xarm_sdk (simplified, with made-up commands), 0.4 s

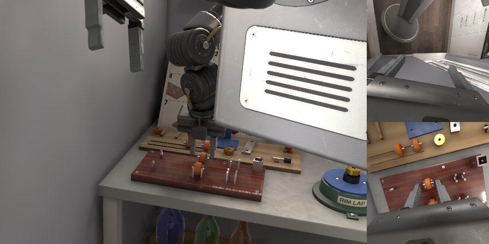R 458 -307 923, 14 -32 -94, -91 -41 0, 39. L 393 45 1222, -42 34 -84, -19 88 45, 110. Camera -72 497 1358, 56 -75 -35, -79 -61 5
right.set_servo_cartesian([458.5, -307.0, 923.1, -179.9, -20.5, -66.1])
right.set_gripper_position(299)
left.set_servo_cartesian([392.7, 45.4, 1222.3, 152.2, -17.5, -159.0])
left.set_gripper_position(850)

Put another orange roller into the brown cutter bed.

right.set_servo_cartesian([531.8, -357.4, 945.9, -179.9, -19.9, -66.6])
left.set_servo_cartesian([392.5, 45.9, 1222.4, 152.2, -17.5, -158.9])
